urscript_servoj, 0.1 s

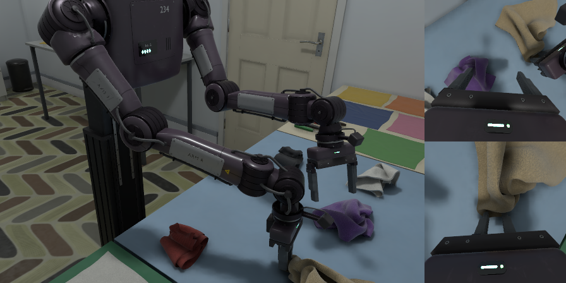R joints 37 -7 -15 44 -7 -77 15, 627 -78 800, 9 -1 -100, 15 -99 2, 28. L joints 32 -10 -3 69 -5 -83 -24, 665 86 924, 30 -17 -94, -57 -82 -3, 100. Torso joints 806. Base. Camera 853 -688 1425, -53 72 -45, 80 60 2
servoj([0.6525, -0.1271, -0.2628, 0.7702, -0.1287, -1.3400, 0.2588]) # right
rq_move(190) # right
servoj([0.5637, -0.1796, -0.0502, 1.2047, -0.0847, -1.4526, -0.4118]) # left
rq_move(22) # left
set_torso([0.806])
set_base([0.000, 0.000, 0.0000])

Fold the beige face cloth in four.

servoj([0.6639, -0.1298, -0.2660, 0.7330, -0.1238, -1.3117, 0.2571]) # right
servoj([0.5640, -0.1800, -0.0494, 1.2043, -0.0850, -1.4529, -0.4122]) # left
set_base([0.000, 0.000, 0.0001])
